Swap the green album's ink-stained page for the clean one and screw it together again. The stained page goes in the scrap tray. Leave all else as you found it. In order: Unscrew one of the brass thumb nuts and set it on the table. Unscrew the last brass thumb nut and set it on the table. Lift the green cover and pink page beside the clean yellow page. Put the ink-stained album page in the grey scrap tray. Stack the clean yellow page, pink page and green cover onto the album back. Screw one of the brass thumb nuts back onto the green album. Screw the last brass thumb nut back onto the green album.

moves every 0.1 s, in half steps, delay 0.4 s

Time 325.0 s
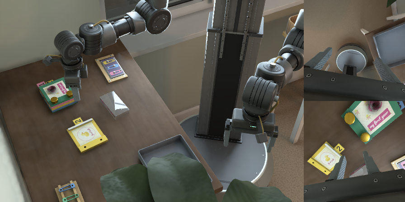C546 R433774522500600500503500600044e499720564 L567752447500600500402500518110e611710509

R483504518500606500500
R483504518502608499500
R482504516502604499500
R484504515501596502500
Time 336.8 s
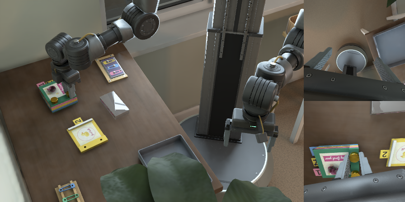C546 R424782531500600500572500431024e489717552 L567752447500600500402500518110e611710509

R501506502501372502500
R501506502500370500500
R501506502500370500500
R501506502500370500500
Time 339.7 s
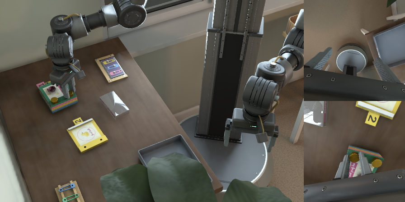C546 R424782531500600500453500412024e479717567 L567752447500600500402500518110e611710509

R500498500501504502500
R500498500501528502500
R500500500500558500500
R500500500500592500500
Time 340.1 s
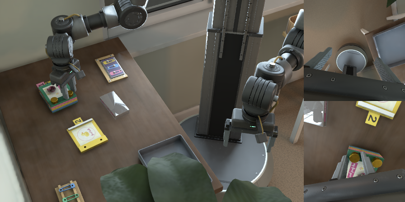C546 R424782531500600500453500412034e480717567 L567752447500600500402500518110e611710509

R500498500500612500500
R500498500500622500500
R500498500500626500500
R502500499500626500500
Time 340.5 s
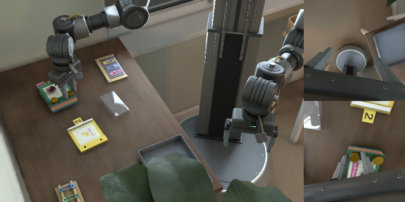C546 R424782531500600500438500422032e482718566 L567752447500600500402500518110e611710509

R500500500501626502500
R501500502501626502500
R500500500501626502500
R500500500500626500500
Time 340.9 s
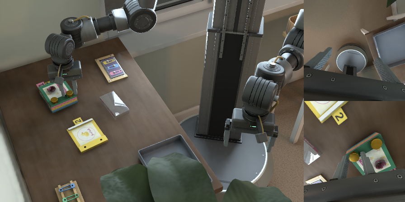C546 R424782531501600500400501490032e489719564 L567752447500600500402500518110e611710509

R500500500500626500500
R500500500500626500500
R500500500500626500500
R501500502500626500500
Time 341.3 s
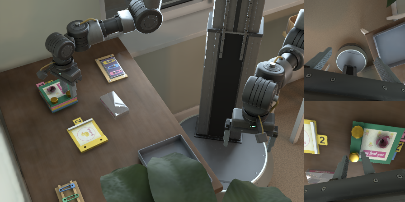C546 R424782531500600500427500569032e493720564 L567752447500600500402500518110e611710509

R501500502501626502500
R500500500501624502500
R500500500500626500500
R500500500500626500500
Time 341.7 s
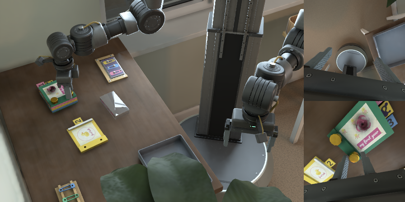C546 R424782531500600500504500600032e494720563 L567752447500600500402500518110e611710509

R500500500500626500500
R500500500500624500500
R500500500500628500500
R500500500502626499500
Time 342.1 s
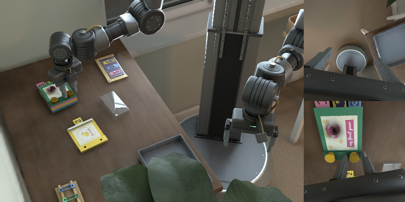C546 R424782531500600500578500562032e493720562 L567752447500600500402500518110e611710509

R500498500502622499500e480492477
R500498500500608500500
R500500500500584500483
R500500500500550500500
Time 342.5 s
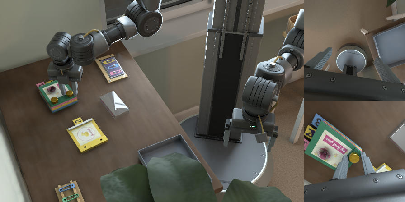C546 R424782531500600499598500481032e491719558 L567752447500600500402500518110e611710509

hold
hold
hold
hold
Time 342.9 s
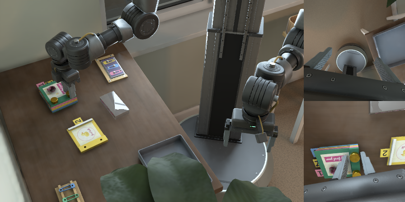C546 R424782531500600499560500420032e488717552 L567752447500600500402500518110e611710509

R500500500502494499500
R500504500502470499500
R500506500500442500500
R500506500500410500500
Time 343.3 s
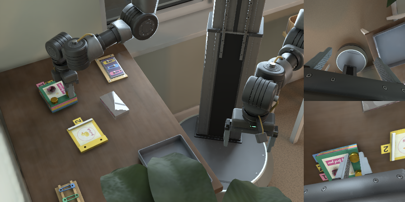C546 R424782531500600500553500415024e488717551 L567752447500600500402500518110e611710509

R500506500500386500500
R501506502500374500500
R501506502500370500500
R501506502500370500500
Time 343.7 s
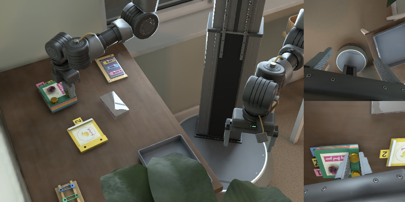C546 R424782531500600500572500431024e488717553 L567752447500600500402500518110e611710509

R501506502501372502500
R501506502501370502500
R501506502500370500500
R501506502500370500500
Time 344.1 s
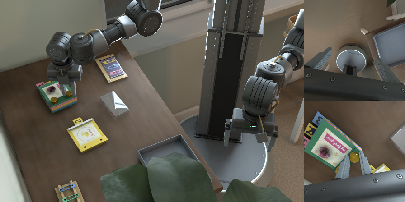C546 R424782531500600500600500506024e491719559 L567752447500600500402500518110e611710509

R503508501500370500500
R503508501500372500500
R504508502500372500500
R502508503502372499500
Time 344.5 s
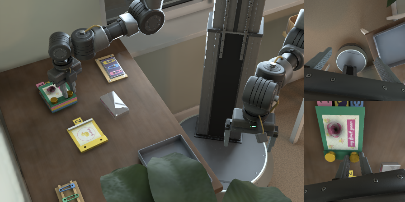C546 R424782531500600500560500580024e493719562 L567752447500600500402500518110e611710509

R502508503502372499500
R502508503502372499500
R502508503502372499500
R502508503500372500500
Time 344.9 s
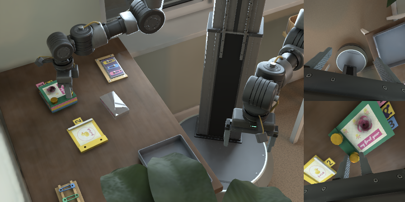C546 R424782531500600499479500598024e494720563 L567752447500600500402500518110e611710509

R502508503500370500500
R502508503501372502500
R502508503501370502500e462494515
R502508503501370502500
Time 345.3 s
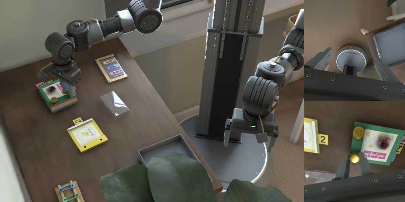C546 R424782531500600500412500548024e492719564 L567752447500600500402500518110e611710509

R500508504502374499500
R500508504502390499500
R500508504500414500500e471492521
R499508503500448500500e485496517
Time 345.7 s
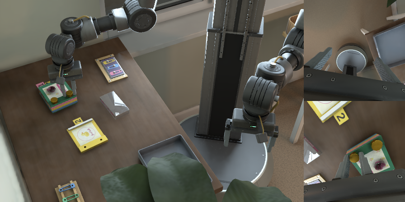C546 R424782531500600499406500465024e488719565 L567752447500600500402500518110e611710509

hold
hold
hold
R499504503
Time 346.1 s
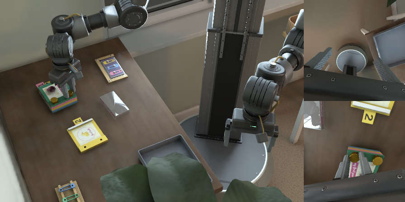C546 R424782531500600499449500414024e480717566 L567752447500600500402500518110e611710509

R499500503501500502510
R499500503501500502508
hold
hold
R501500502500504500500
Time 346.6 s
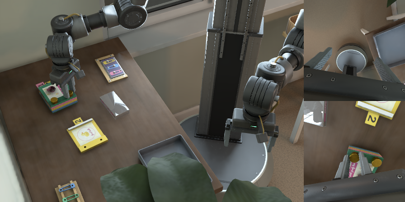C546 R424782531500600500453500412024e479717567 L567752447500600500402500518110e611710509

R500500500500526500500
R500500500500556500500
R500498500500586500500
R502500499500608500500
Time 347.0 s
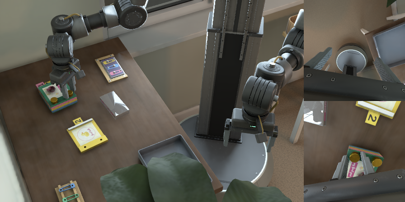C546 R424782531500600500453500412032e480717567 L567752447500600500402500518110e611710509

R500498500500620500500
R503500501500622500500
R500500500500620500500
R500500500500620500500
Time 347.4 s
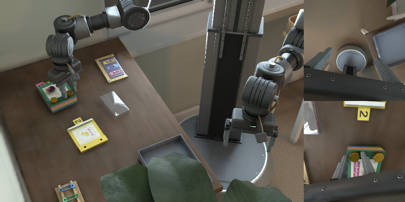C546 R424782531500600500427500432032e483718566 L567752447500600500402500518110e611710509

R500500500500620500500
R501500502501620502500
R500500500501620502500
R500500500500620500500
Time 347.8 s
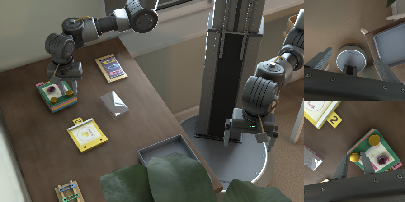C546 R424782531500600500400500507032e490719564 L567752447500600500402500518110e611710509

R500500500500622500500
R500500500500620500500
R500500500500620500500
R500500500500622500500
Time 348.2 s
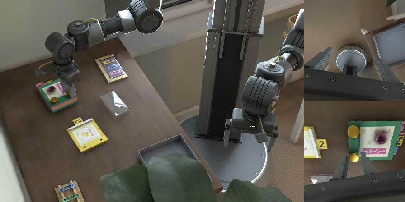C546 R424782531500600500436500577032e493720564 L567752447500600500402500518110e611710509

R500500500500620500500
R500500500501620502500
R500500500500620500500
R500500500500616500500
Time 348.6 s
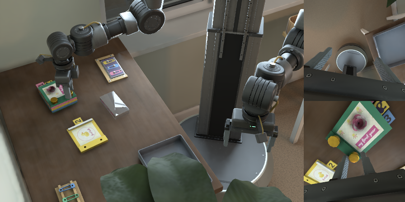C546 R424782531500600500513500599032e494720563 L567752447500600500402500518110e611710509

R500500500500602500500
R501500502502582499483
R501498502502548499500
hold
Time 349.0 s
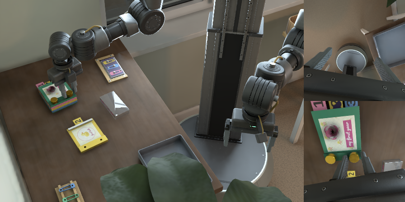C546 R424782531500600500582500558032e493720562 L567752447500600500402500518110e611710509

hold
R500500500500494500500
R500502500500472500500
R500506500500444500500
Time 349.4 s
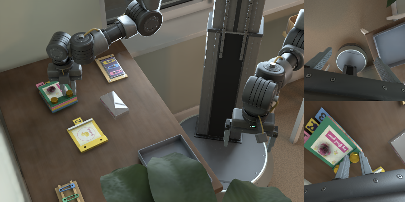C546 R424782531500600500600500505025e491719560 L567752447500600500402500518110e611710509

R500506500500414500500
R500506500500392500500
R500506500500382500500
R500506500500378500500
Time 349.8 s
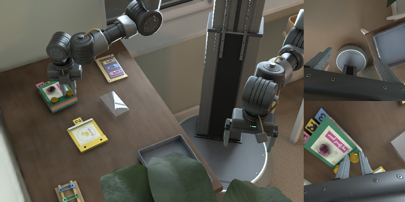C546 R424782531500600500600500509025e492719560 L567752447500600500402500518110e611710509

R501506502500378500500
R501506502500378500500
R501506502500378500500
R501506502500380500500
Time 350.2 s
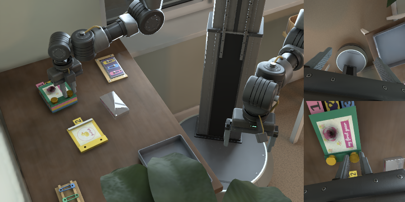C546 R424782531500600500573500568024e493720562 L567752447500600500402500518110e611710509

R501506502500380500500
R501506502500380500500
R501506502502378499500
R501506502502378499500
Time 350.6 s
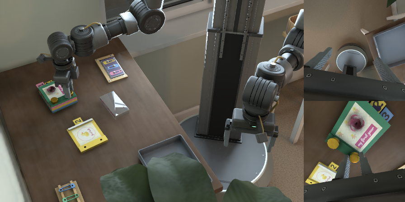C546 R424782531500600500500500600024e494720563 L567752447500600500402500518110e611710509

R499506503500378500500
R499506503500380500500
R499506503500378500500
R499506503500382500500
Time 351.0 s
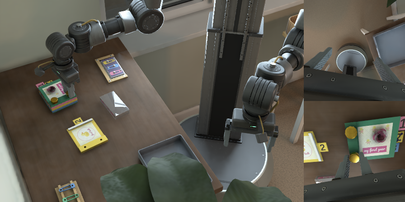C546 R424782531500600500428500570024e493720564 L567752447500600500402500518110e611710509

R499506503500396500500e465494513
R499506503500416500500
R499502503502446499500
R499498503502472499500
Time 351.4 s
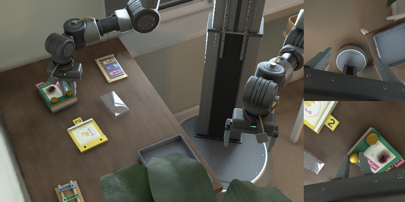C546 R424782531500600500400500496024e490719564 L567752447500600500402500518110e611710509

R499494503500488500500
R499492503500494500500
R501492502
hold
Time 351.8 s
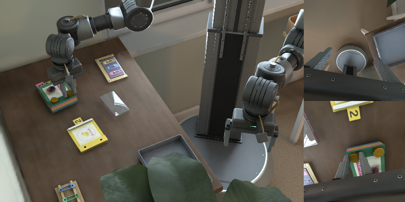C546 R424782531500600500418500442024e484718565 L567752447500600500402500518110e611710509

hold
hold
R501492502500516500500
R502484511500534500500
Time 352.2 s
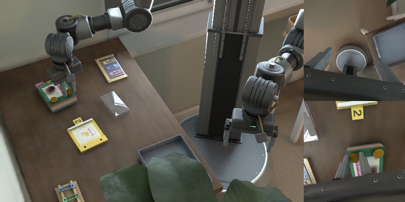C546 R424781531500600500422500437024e484718564 L567752447500600500402500518110e611710509

R505478530501564502500
R508478554501590502500
R511486581500608500500
R513494598500614500500
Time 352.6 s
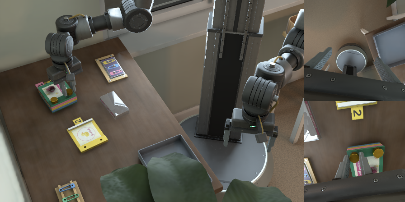C546 R424780531500600500420500440024e485718563 L567752447500600500402500518110e611710509

R512508600500614500500
R511520588503616501500
R507540559500616500500
R504556536501612502500
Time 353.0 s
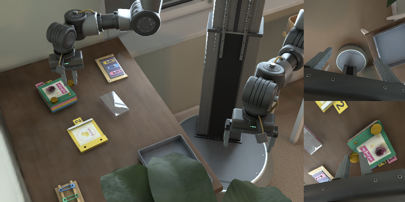C546 R425776541500600500400500491024e494720560 L567752447500600500402500518110e611710509

R501564516500602500500
R502560506500584500500
R500542500500554500500
R501526502501528502500
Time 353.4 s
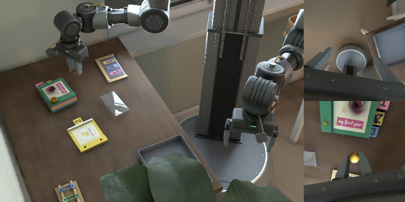C546 R427780557500600500423500564024e501721567 L567752447500600500402500518110e611710509

R500510500
hold
hold
hold
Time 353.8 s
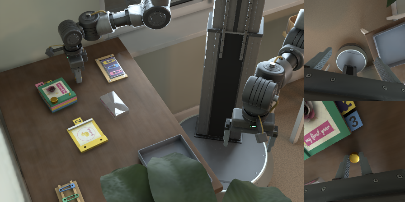C546 R427791560500600500470500596024e502721572 L567752447500600500402500518110e611710509

R500502500500498500520
hold
hold
hold
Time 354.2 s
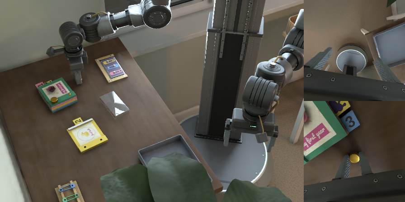C546 R427792560499600500475500597024e502721573 L567752447500600500402500518110e611710509

R499498498500502500500
R501490497500514500500
R501480497500530500500
R502462499500558500500
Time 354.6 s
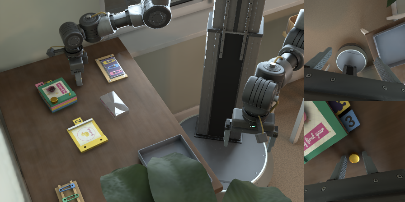C546 R427793560500600500474500597045e502721573 L567752447500600500402500518110e611710509

R500448500500582500500
R499440498500598500500
R497440492500604500500
R490452478499606498500
